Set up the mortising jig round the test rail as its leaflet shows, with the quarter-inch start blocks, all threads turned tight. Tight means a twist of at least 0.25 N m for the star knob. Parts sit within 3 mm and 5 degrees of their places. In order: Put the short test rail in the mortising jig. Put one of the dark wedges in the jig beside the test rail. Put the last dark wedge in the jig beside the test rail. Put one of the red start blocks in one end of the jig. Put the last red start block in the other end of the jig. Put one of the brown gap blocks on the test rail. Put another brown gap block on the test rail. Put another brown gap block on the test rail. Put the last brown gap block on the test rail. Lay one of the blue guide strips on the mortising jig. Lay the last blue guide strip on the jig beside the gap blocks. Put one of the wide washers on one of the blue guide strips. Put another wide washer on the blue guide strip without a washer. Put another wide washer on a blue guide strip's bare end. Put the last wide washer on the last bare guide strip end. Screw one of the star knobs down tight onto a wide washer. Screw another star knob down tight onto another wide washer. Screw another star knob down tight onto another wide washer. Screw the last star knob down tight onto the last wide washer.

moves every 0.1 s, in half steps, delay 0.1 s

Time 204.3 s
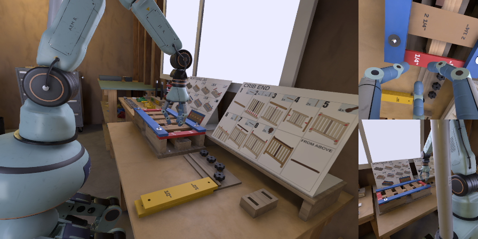C517 R506553417500600501598500517039t500472647i524514647m476514646e440435395

R596514487500478498500
R596514487498478498500
R592524489498480498500
R584542490500482498500
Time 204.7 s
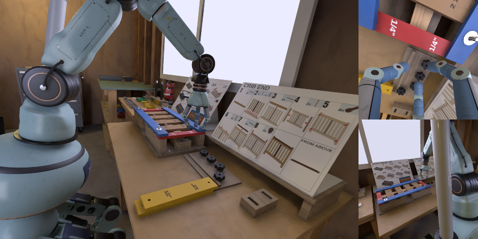C517 R527556414500600500594500533039t500472647i524514647m476514646e455444397

R560564492500486498500
R528580497
R506582500
R498566500
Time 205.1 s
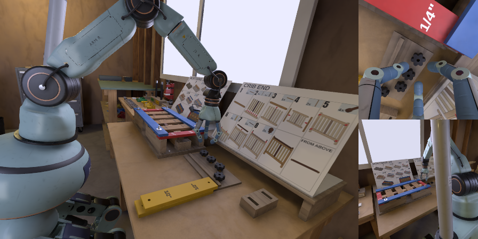C517 R538573412500600500591500541039t500472647i524514647m476514646e471457399

R498542500
hold
hold
R500500500
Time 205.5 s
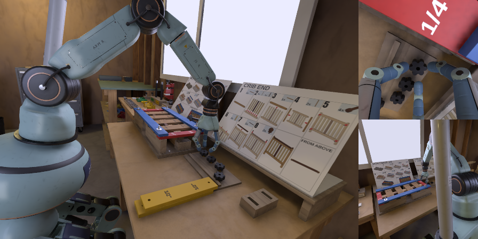C517 R538579412500600500591500540039t500472647i524514647m476514646e473460400

hold
R500506500
R500516500
R500524500
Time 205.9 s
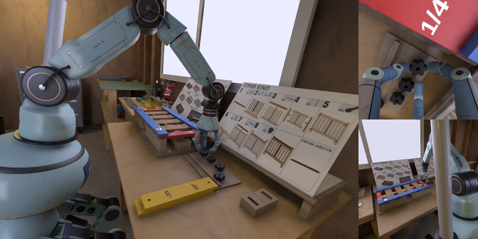C517 R538580412501600500592500540039t500472647i524514647m476514646e473460400

R500524500
R500516500
hold
hold
